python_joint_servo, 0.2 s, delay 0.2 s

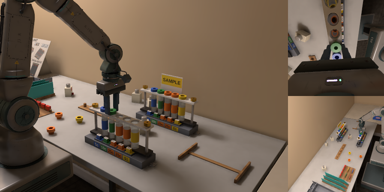R joints 2 5 -19 130 2 46 70, 380 -116 164, 0 0 -100, -100 4 1, 35. Torso joints 541. Base. Camera -361 -819 582, 76 56 -33, 60 -80 2
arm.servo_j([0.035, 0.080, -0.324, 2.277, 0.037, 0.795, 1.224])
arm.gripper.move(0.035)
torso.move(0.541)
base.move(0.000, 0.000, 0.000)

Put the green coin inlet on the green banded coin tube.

arm.servo_j([0.036, 0.082, -0.324, 2.278, 0.037, 0.791, 1.222])
arm.gripper.move(0.048)
